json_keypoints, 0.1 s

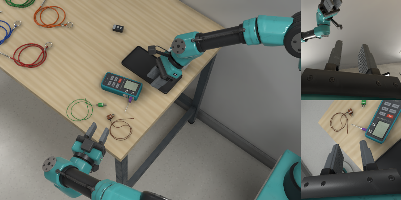R 680 -67 165, 34 61 -71, 77 -62 -16, 36. L 701 217 191, 21 -98 4, 98 21 -1, 34. Camera 278 622 1400, 26 -43 -87, -81 -58 5
{"right": {"points": [639.7, -140.4, 250.6, 658.8, -49.6, 169.5, 702.1, -84.5, 160.2]}, "left": {"points": [675.9, 334.6, 186.0, 727.4, 223.0, 190.5, 674.1, 211.7, 190.8]}}

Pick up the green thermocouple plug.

{"right": {"points": [678.3, -95.0, 234.5, 702.1, -11.0, 147.4, 743.9, -48.3, 141.1]}, "left": {"points": [737.8, 323.2, 182.4, 769.1, 204.4, 176.1, 714.8, 202.5, 177.2]}}
